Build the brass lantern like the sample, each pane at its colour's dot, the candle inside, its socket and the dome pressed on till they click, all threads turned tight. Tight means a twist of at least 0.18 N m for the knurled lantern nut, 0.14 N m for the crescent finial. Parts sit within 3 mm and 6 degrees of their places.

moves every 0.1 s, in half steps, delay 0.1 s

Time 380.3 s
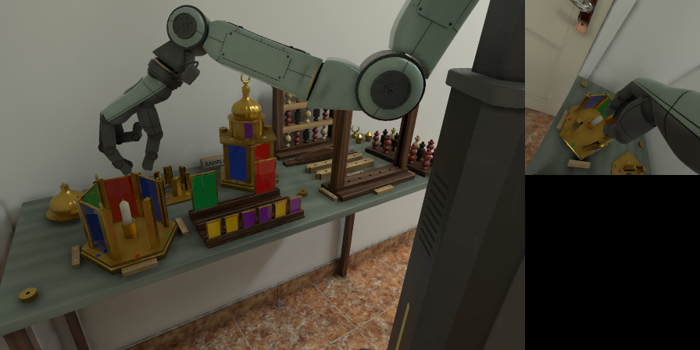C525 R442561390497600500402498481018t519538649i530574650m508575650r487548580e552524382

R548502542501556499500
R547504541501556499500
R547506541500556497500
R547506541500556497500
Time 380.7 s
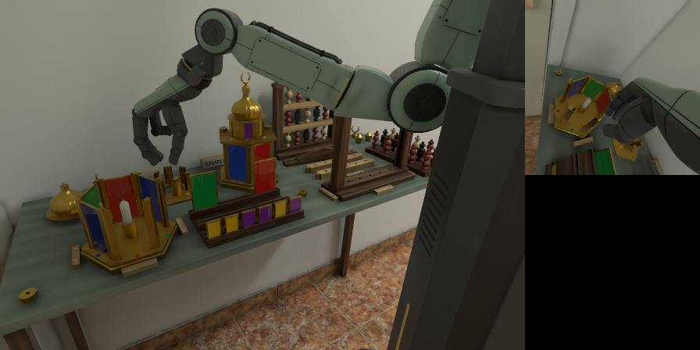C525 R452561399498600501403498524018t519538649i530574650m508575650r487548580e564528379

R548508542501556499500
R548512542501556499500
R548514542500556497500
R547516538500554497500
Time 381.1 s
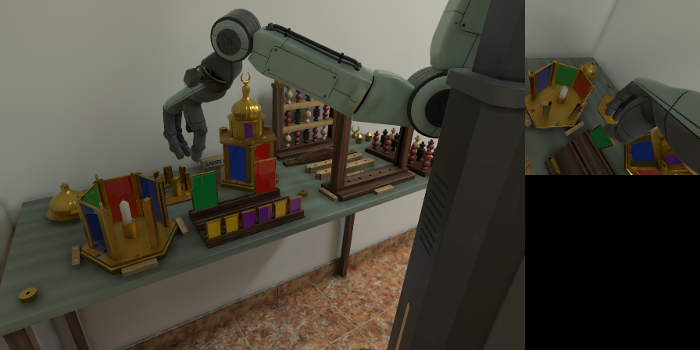C525 R463563408499600500422499562018t519538649i530574650m508575650r487548580e571530377

R538518532501548499500
R531520526501540499500
R520522516500530497500
R512520508500520497500
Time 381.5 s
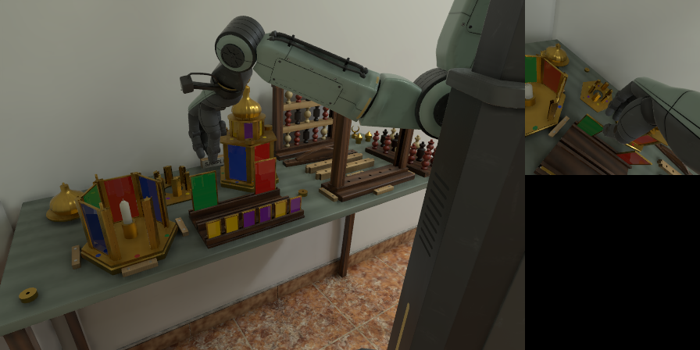C525 R471567415499600500447500585018t519538649i530574650m508575650r487548580e574530376

hold
hold
hold
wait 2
R491506495
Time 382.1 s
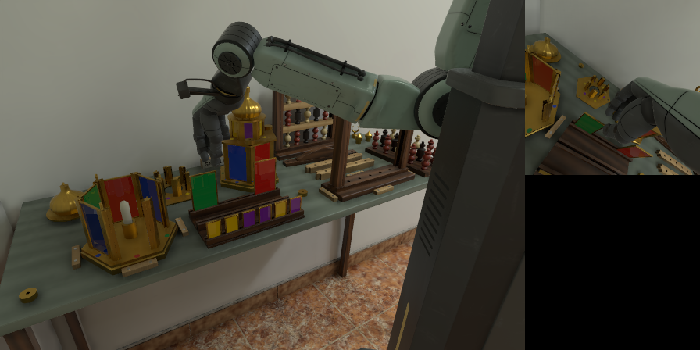C525 R472569416500600500452500588018t519538649i530574650m508575650r487548580e573530376

R481512491
R478520488
R478528488
R486530492
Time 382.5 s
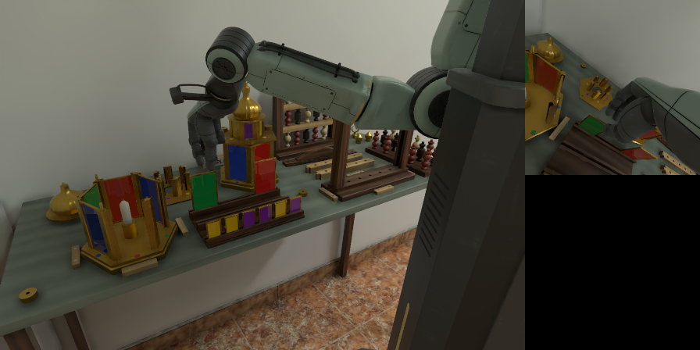C525 R469572414501600500452500588018t520538649i530574650m508575650r487548580e571530376

R494530497
R499524499
R500518500
hold
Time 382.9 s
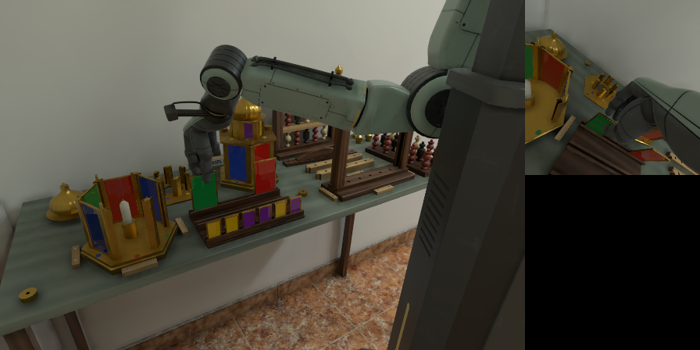C525 R467578413501600500452500588018t520538649i530574650m508575650r487548580e570530376

hold
R500500500
Rt500503500i500497500m500497500
Rt500505500i500496500m500495500
Rt500505500i500496500
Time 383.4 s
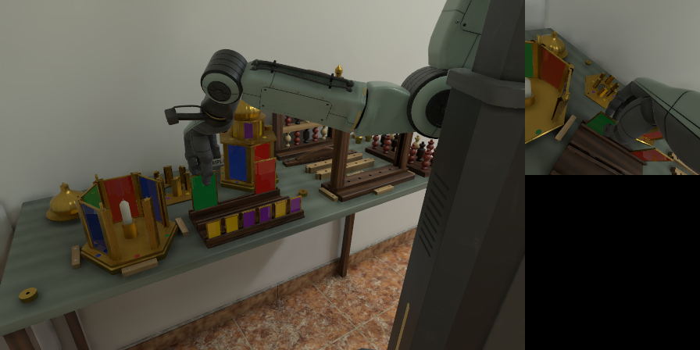C525 R467579413500600500452500588017t520538649i530574650m508574650r487548580e570530376

Rt500505500i500495500m500495500
Rt500504500i500495500m500495500
Rt500504500i500495500m500495500
Rt500504500i500495500m500495500
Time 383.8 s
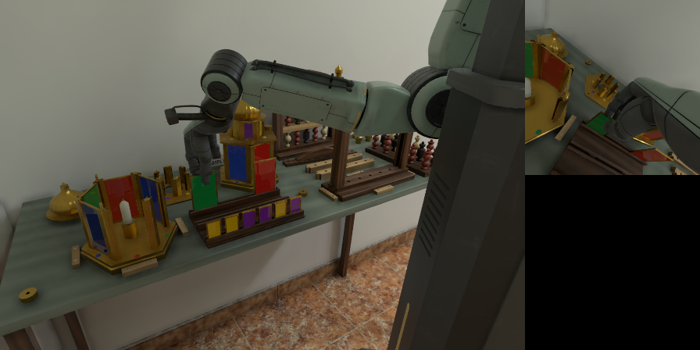C525 R467579413500600500452500588004t520544649i530568650m508567650r487548580e570530376

Rt500502499i500499499m500499499
Rt501508497i499497498m500497498r500500498
Rt501514495i499495498m500495497r500500496
Rt501515495i499494498m500494497
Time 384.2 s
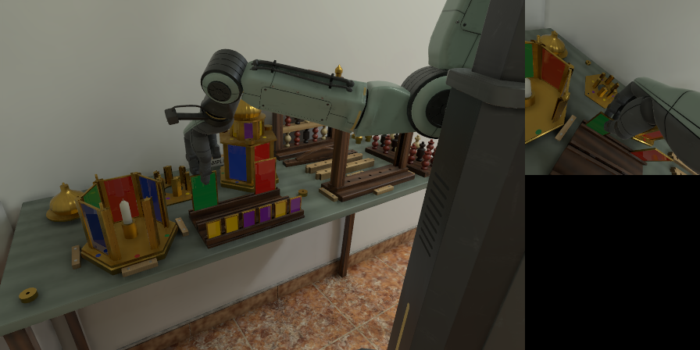C525 R467579413500600500452500588001t520546649i530566650m508566650r487548579e570530376

Ri499493498m499493497r500500496
Rt501514495r500500497
Rr500500497
Rr500501497
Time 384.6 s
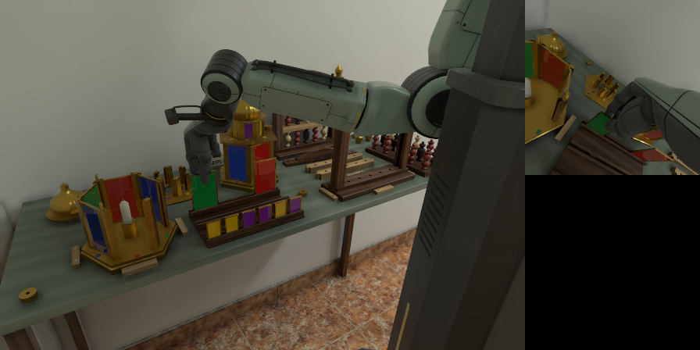C525 R467579413500600500452500588000t520547648i531565650m508565650r487548574e570530376

R501488499
R501468499i498493497r500501497
R498450496500490500500
R494436486501476501500r500501497
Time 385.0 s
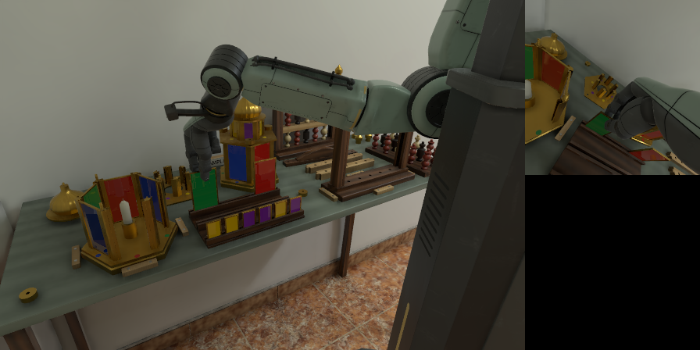C525 R467576413500600500452500588000t520547648i531565650m507565650r487550571e570530376

R488432472501462501500
R480434457500452500500
R471438449500446500500r500501499
R465442446501446501500
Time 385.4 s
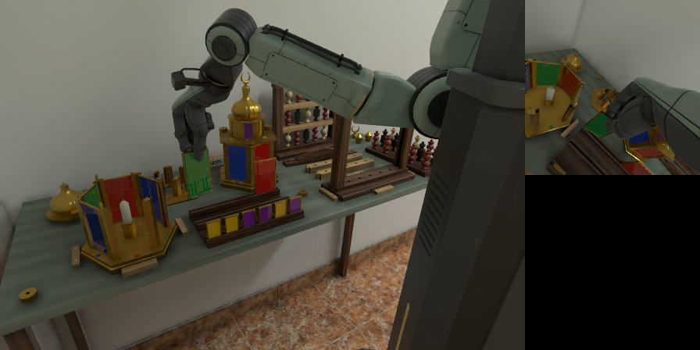C525 R464562407499600501430499572000t519547648i530565650m507565650r487550568e570530376

R462446443500446503500
R458448442500446503500
R458454448500448503500
R459462454499454501500
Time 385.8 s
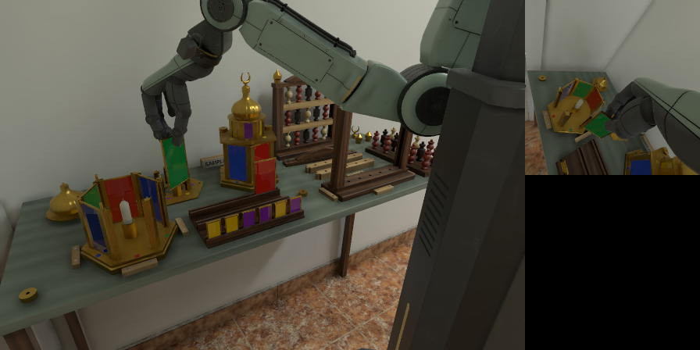C525 R456549395498600502407497537000t519547648i530565650m507565650r487551567e565529376

R465480465499464501500
R474500476499474501500
R485508486497484500500
R497504494497492500500
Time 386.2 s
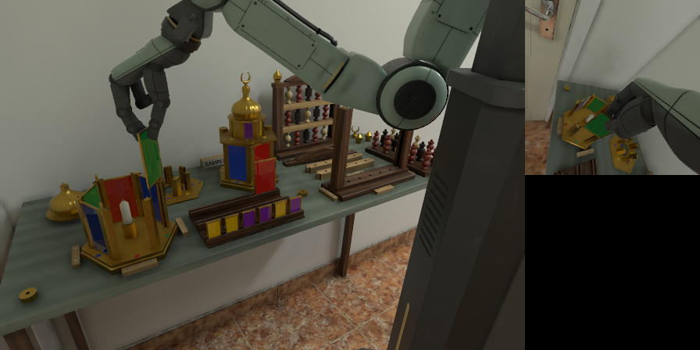C525 R448545387496600502401496510000t519547648i530565650m507565650r487551567e558526377

R500500500499498501500
hold
R500500500
hold
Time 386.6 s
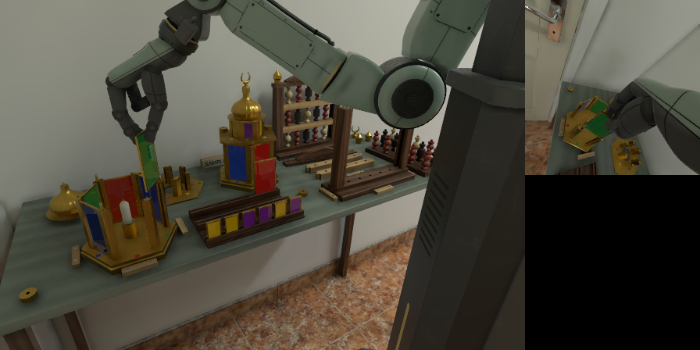C525 R448545386496600501400496506000t519547648i530565650m507565650r487551567e557526378

hold
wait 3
R500502500500498500500
R503506500501492501500
R503510500501492501500
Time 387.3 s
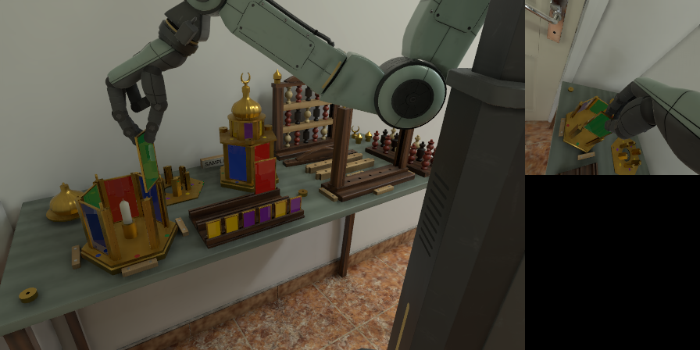C525 R448546386496600501400496505000t519547648i530565650m507565650r487551567e557526378

R501510501
R501510501500498500500
R500510500
R500510500
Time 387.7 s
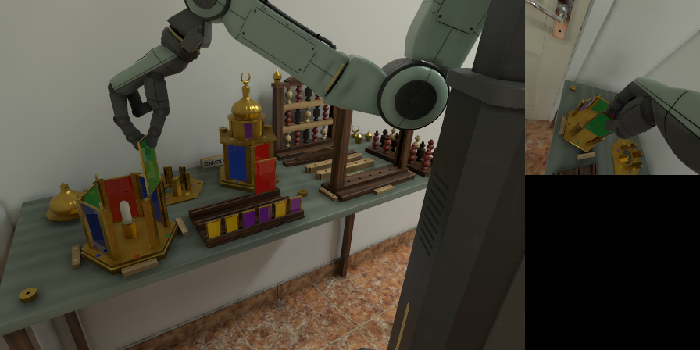C525 R448548386495600501400495502000t519547648i530565650m507565650r487551567e559527378

R500510500
R500508500
hold
hold
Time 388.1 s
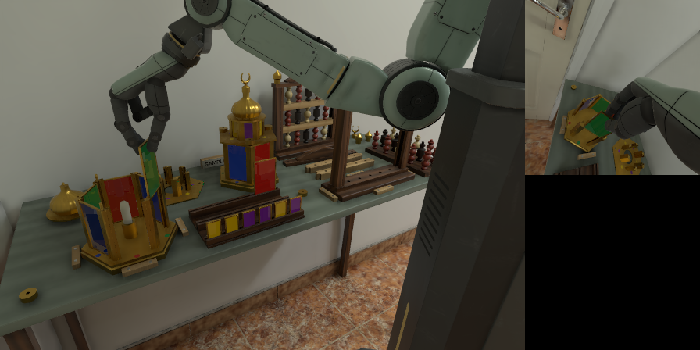C525 R448550386495600501400495502000t519547648i530565650m507565650r487551567e559527378

hold
R500516500
R500534500
R503546500
R501554501
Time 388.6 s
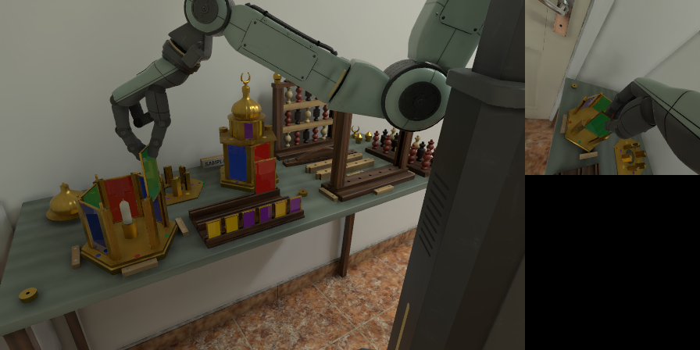C525 R448554386496600501400496502000t519547648i530565650m507565650r487551567e561527378

R500558500
R500558500
R501554499
R503546500
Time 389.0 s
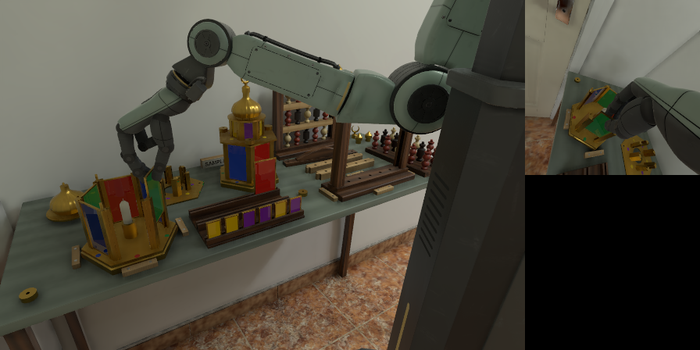C525 R448567386496600501400496501000t519547648i530565650m507565650r487551567e564528377

R500534500
R500524500
R500512500
hold
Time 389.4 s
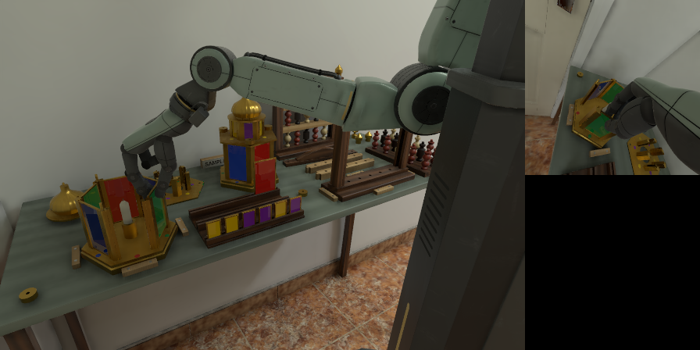C525 R448575386495600501400495502000t519547648i530565650m507565650r487551567e565529377

hold
R500500500t501510497i499495498m500494497
R500502500t500503499i500498499m500498499
R500502500t500499500i500501500m500501500
hold
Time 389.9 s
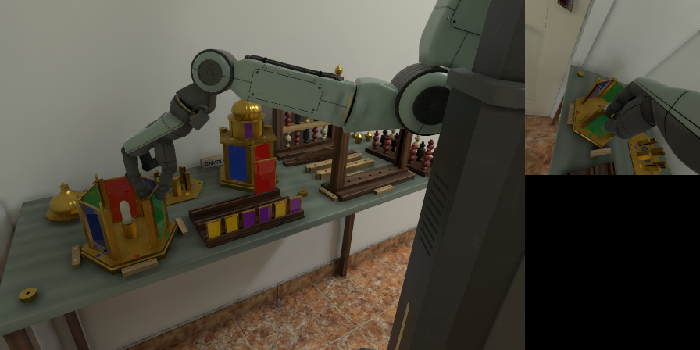C525 R448576386495600501400495502000t519546648i530565650m508565650r487551567e565529377

Ri500501500m500501500
R500496500t500499500i500501500m500501500
R500480500t500497500i500503500m500503500
R501460501500502500500t500499500i500501500m500502500r500500501
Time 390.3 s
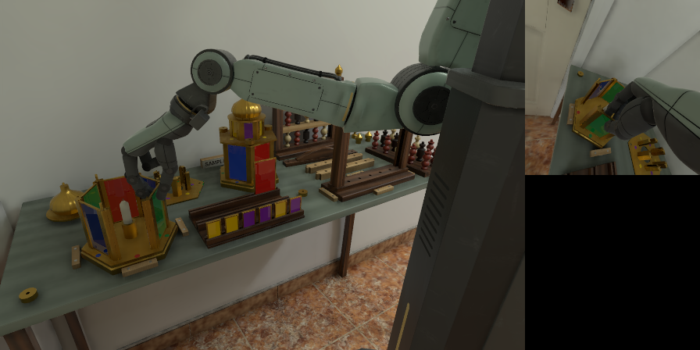C525 R448575386495600501400495502004t519545649i530567650m508567650r487551567e565529377

R513444509500508500500t500496500i500504500m500505500r500499504
R529440521499516499500t500495500i500506500m500506500r500497507
R554456545499528499500t500495500r500497508
R576480562500540497500r500499507
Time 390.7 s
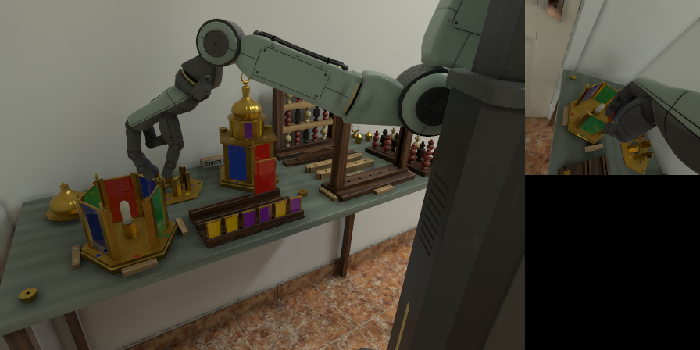C525 R452563390495600501401495511014t519540648i530573650m508573650r487549573e567529377

R588498570500546497500r500500505
R589506571500546497500
R588510573498546496500r500500502
R588512573498548496500
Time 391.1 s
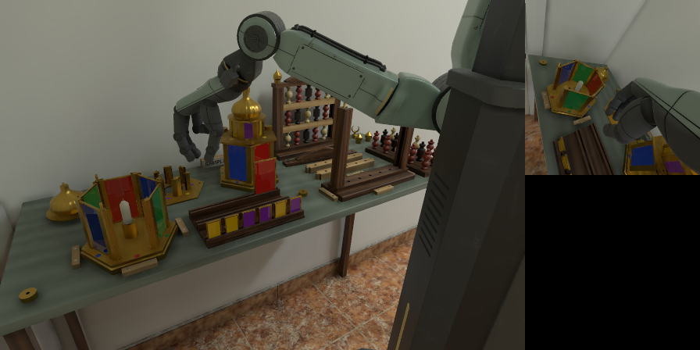C525 R471562405497600501410496543017t519538648i530575650m508575650r487548579e580531375

R588512573500548497500
R588512573500546497500
R588514570501546496500
R582514568501544496500
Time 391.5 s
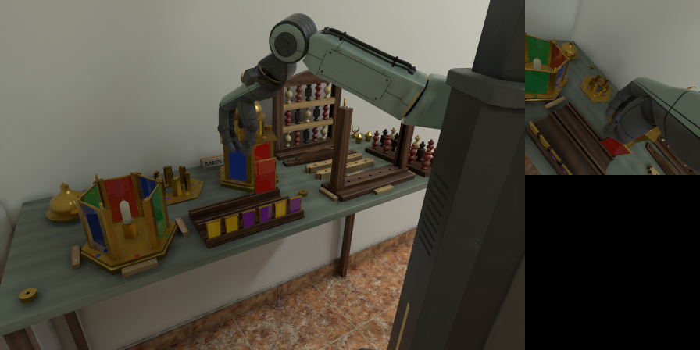C525 R490564421498600500431499572018t519538648i530575650m508575650r487548580e592531372

R570512559500538497500
R560512550500530497500
R544516535500518497500
R528516523
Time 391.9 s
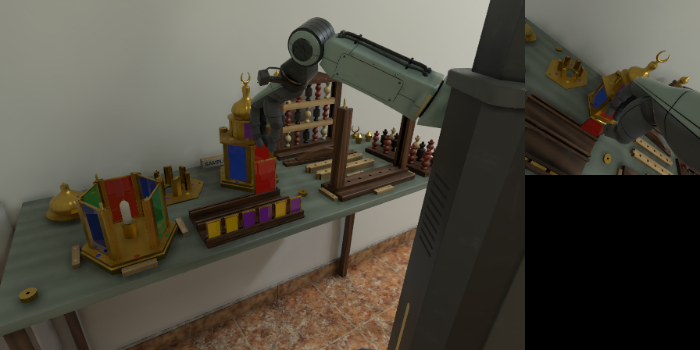C525 R505567433499600499451500587018t519538648i530575650m508575650r487548580e597531369

R515510511
hold
R500500500
hold
hold
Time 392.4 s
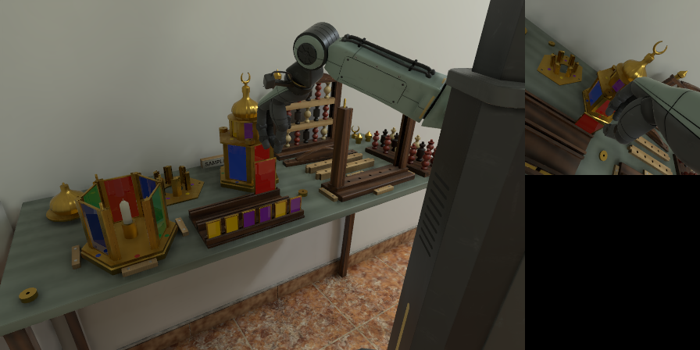C525 R508569435500600500452500588018t519538648i530575650m508575650r487548580e598531368

R490506496
R481512491
R478520488500498500500
R480528489
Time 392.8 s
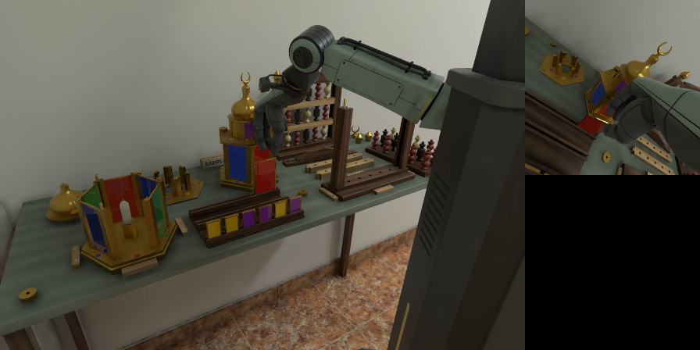C525 R505571434500600500452500588018t519538648i530575650m508575650r487548580e597531369

R487530493
R493530496
R497526497
R500518500
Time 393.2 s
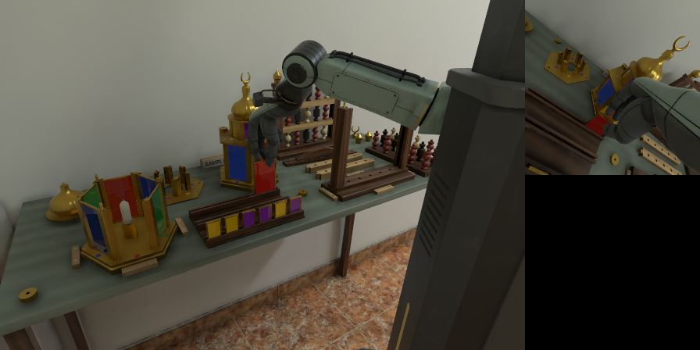C525 R502577432500600500452500587018t519538648i530575650m508575650r487548580e597531369

hold
R500502500
hold
Rt500503500i500497500m501496500
Rt500504500i500496500m501495500
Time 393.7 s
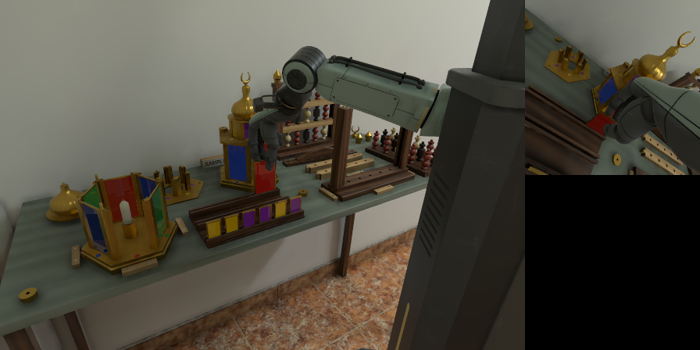C525 R502579432500600500451500587017t519538648i530575650m508575650r487548580e597531369

Rt500504500i500495500m500495500
Rt500504500i500495500m500494500
Rt500504500i500495500m500494500
Rt500504500i500495500m500494500
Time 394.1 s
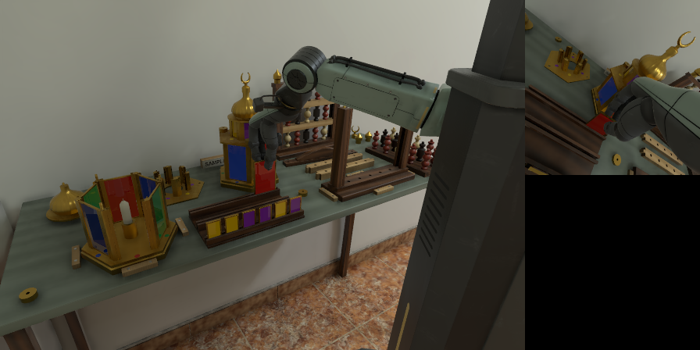C525 R502579432500600500451500587006t519543649i530569650m508567650r487548580e597531369

Rt500504500i500495500m500495500
Rt500501500i500499500m500498499
Rt501507498i500498499m499497498r500500499
Rt501513495i499496497m499495496r500500496
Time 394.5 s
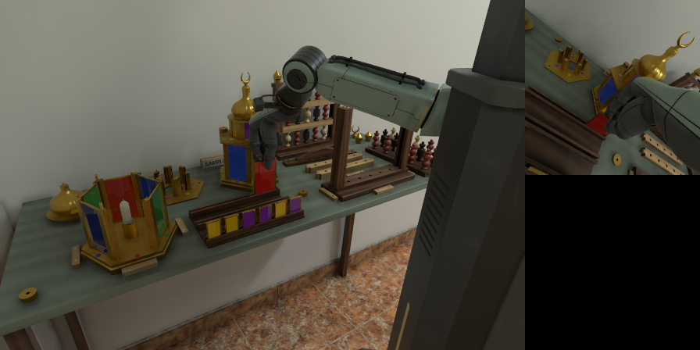C525 R502579432500600500451500587002t519544649i531565650m509564651r487548580e597531369

Rt502515494i499494497m499493496
Rr500500496
Ri498493498m499492497r500500497
Rr500500497
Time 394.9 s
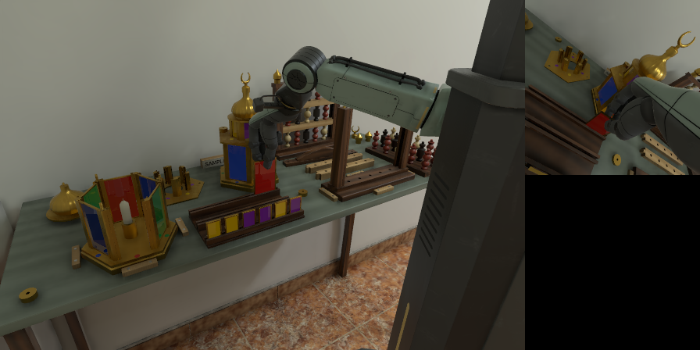C525 R502579432500600500451500587000t520546648i531565649m508564650r487549575e597531369

Rr500501497
hold
Rr500501497
R500488500
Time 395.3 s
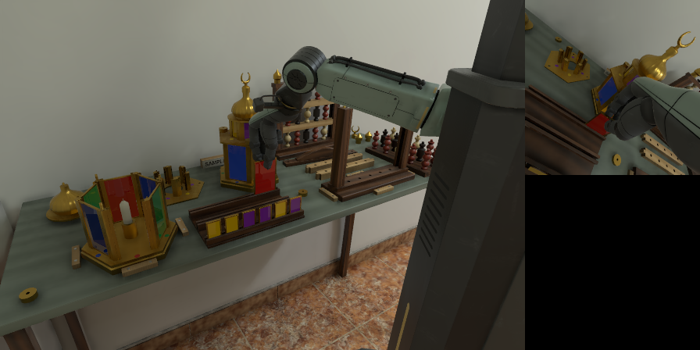C525 R502579432500600500451500587000t519546648i530564650m507564650r487550572e597531369

R500468500t501514495r500501497
R493450493
R479438481
R460434463501502501500m500493496r500501499
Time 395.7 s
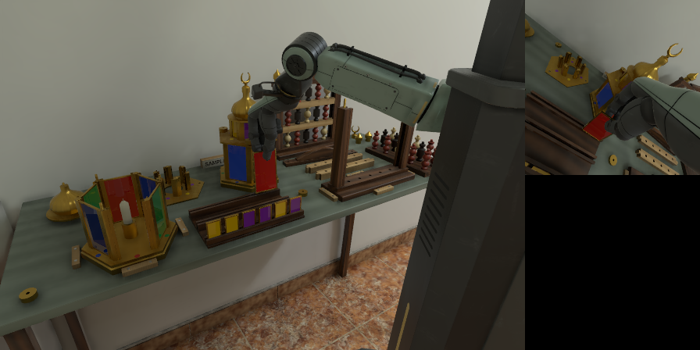C525 R501571431500600500451500587000t519546648i530565650m507563650r487551568e596531370

R440440444
R427448432
R423454427500502500500
R423460427
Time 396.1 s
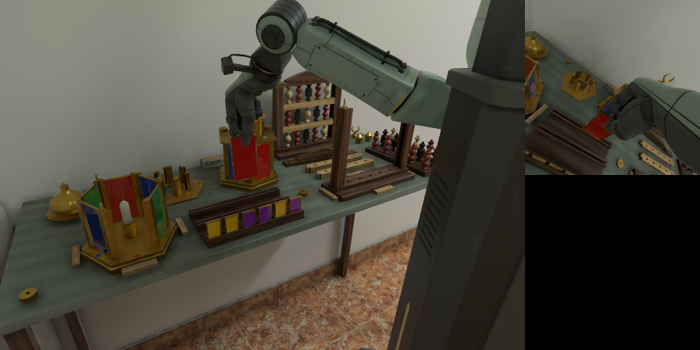C525 R488558419499600501453498588000t519546648i530565650m508563650r487551568e587531374

R422462425500502500500
R421462424
R421466424500500500500
R421468424
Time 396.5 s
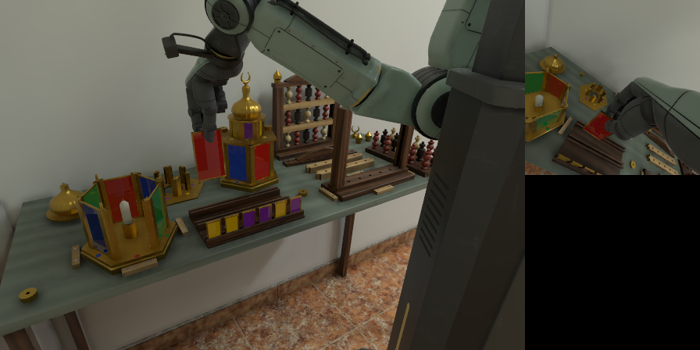C525 R470550402499600502454497589000t519546648i530565650m508563650r487551568e569530374

R421470424499502501500
R421474424500502503500
R423478424
R429484432500502500500
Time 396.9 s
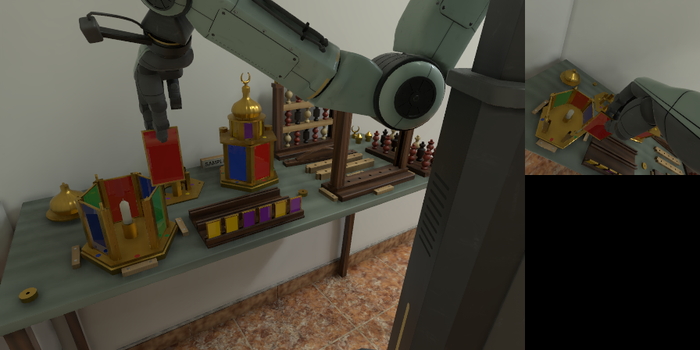C525 R453544385499600503455496589000t519546648i530565650m508563650r487551568e551524369

R438494440
R454504455
R472514471500500503500
R487516488
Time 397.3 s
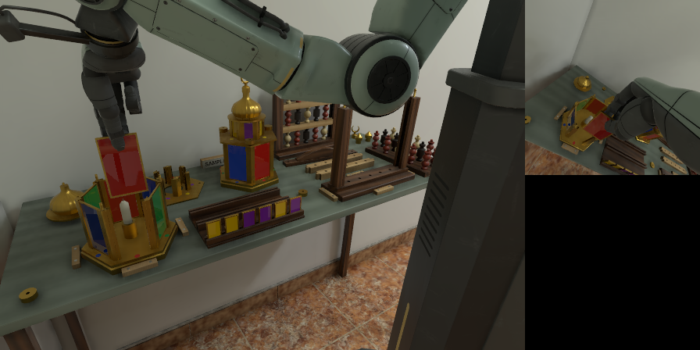C525 R440544373499600504456496590000t519546648i530565650m508563650r487551568e538517363

R496508496
hold
hold
hold
hold
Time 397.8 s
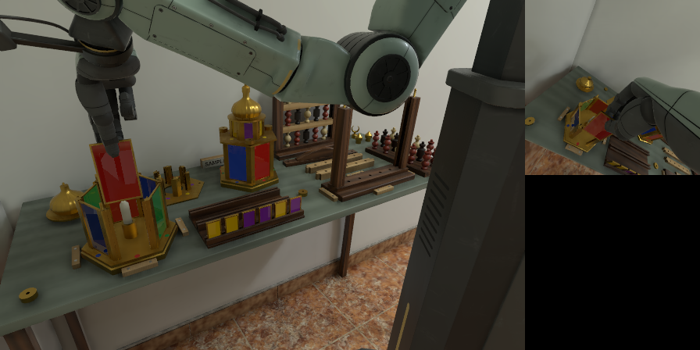C525 R439545372498600504456496590000t519546648i530565650m508563650r487551568e537517362

hold
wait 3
R503500500501496501500
R503502500504492501500
R501506499506490503500
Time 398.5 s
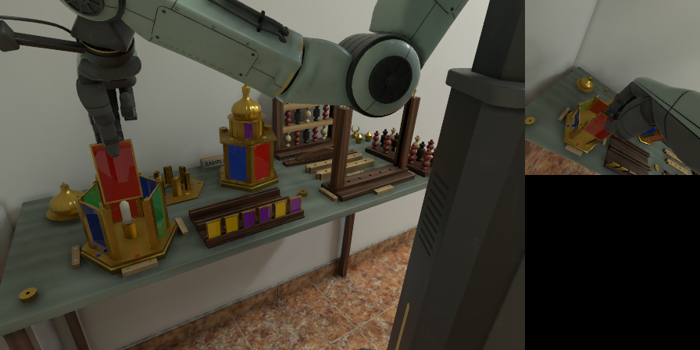C525 R439546372497600504454495589000t519546648i530565650m508563650r487551568e538517362

R501506499506488505500
R501506499504490504500
R503508500
R501510501
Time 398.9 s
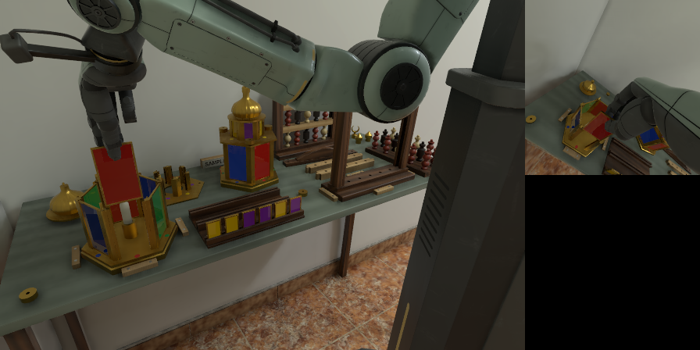C525 R439547372495600508448490585000t519546648i530565650m508563650r487551568e541519362

R500510500
R500510500
R500510500
R500508500
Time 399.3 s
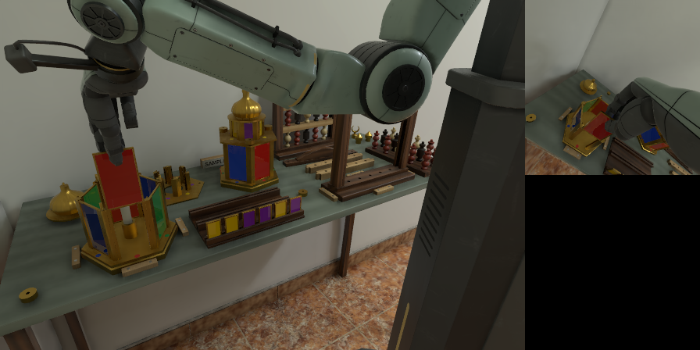C525 R439549372495600508448490585000t519546648i530565650m508563650r487551568e542520362

hold
hold
hold
R500514500
R500532500
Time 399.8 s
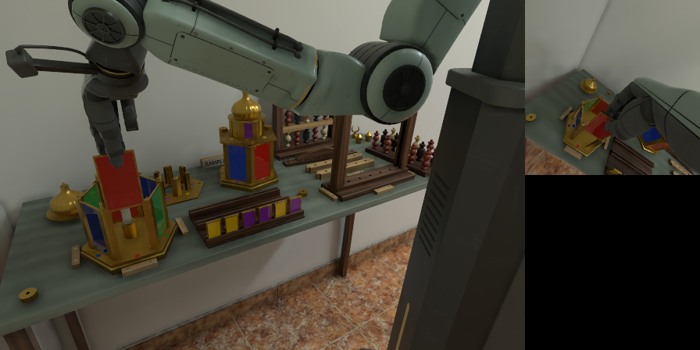C525 R439550372495600508448490585000t519546648i530565650m508563650r487551568e543520362

R500548500
R501556501
R501558501
R500558500
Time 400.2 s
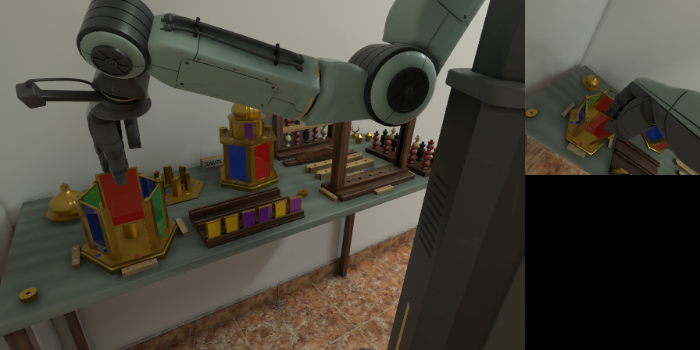C525 R439560372495600508448491585000t519546648i530565650m508563650r487551568e544521363

R501554499
R501546499
R500534500
R500524500t500513496
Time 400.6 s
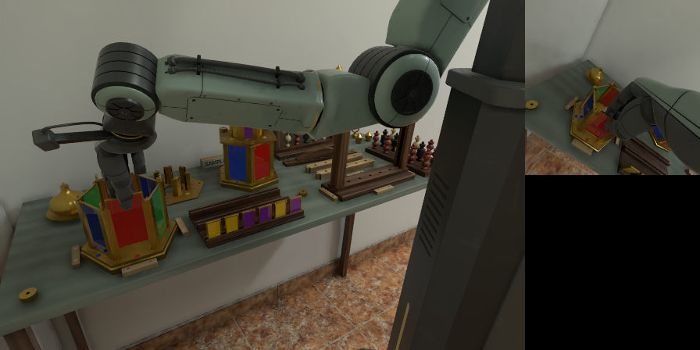C525 R439572372495600508448490585000t519546648i530565650m508564650r487551568e546521363

hold
R503502500
hold
R500500500
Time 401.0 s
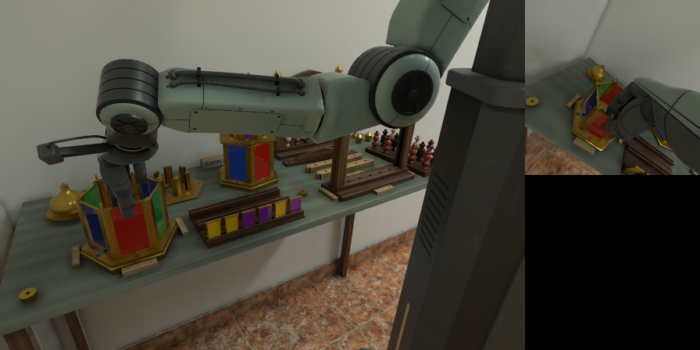C525 R439575372495600508448490585000t519546648i530565650m508564650r487551568e546521363

Rt500510497i499495498m500494498
R500502500t500503499i500498499m500498499
Rt500499500i500501500m500501500
hold
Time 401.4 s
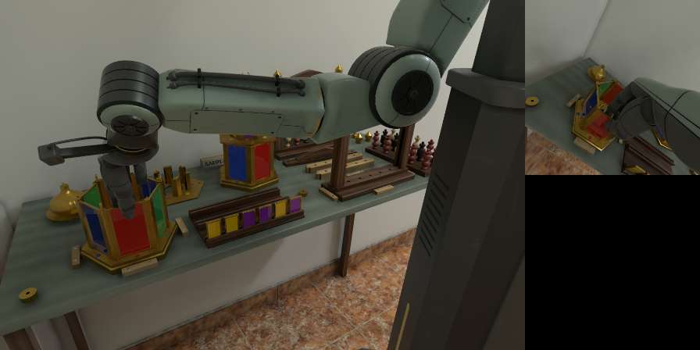C525 R439576372495600508448490585000t519545648i530565650m508564650r487551568e546521363

R500500500i500501500m500501500
Rt500499500i500501500m500501500
R500498500t500497500i500503500m500503500
R500482500t500493500i500506500m500508500r500499503
R501464501t500498500i500502500m500503500r500499506
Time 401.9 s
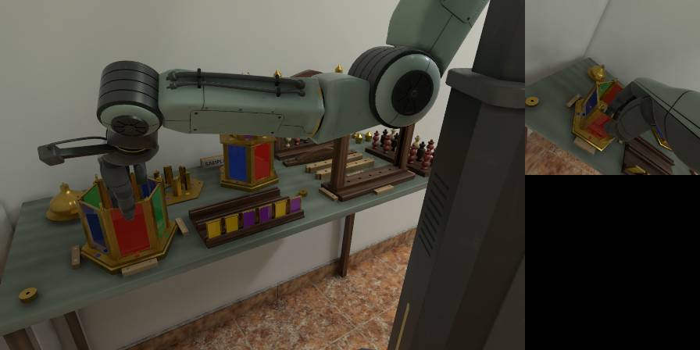C525 R439575372495600508448490585006t519542648i530568650m508567650r487551568e546521363

R498452511t500497500i500503500m500504500r500499506
R495448528t500495500i500505500m500505499r500499507
R491460557499502499500t500491500i501509500m500509499r500499506
R486478583497502497500t500489500i501511500m500511500r500499505
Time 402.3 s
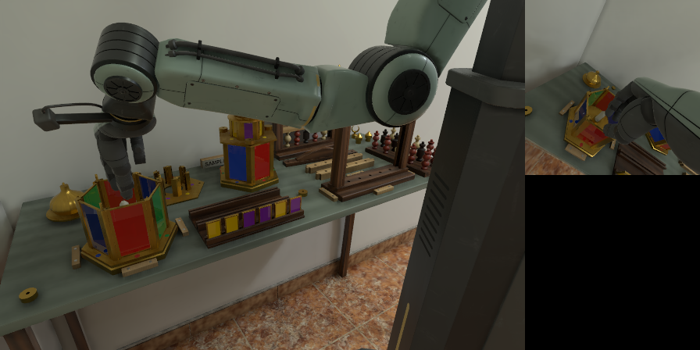C525 R439565376495600508448491585018t519537648i530574650m508574649r487550576e545521364

R487492597497502497500t501489500i500511500m500511500
R491500601497502497500t501489500i500511500m500511500r500499501
R496508602497502497500t500489500i500511500m500511500
R497514601t500488500i500511500m500511500
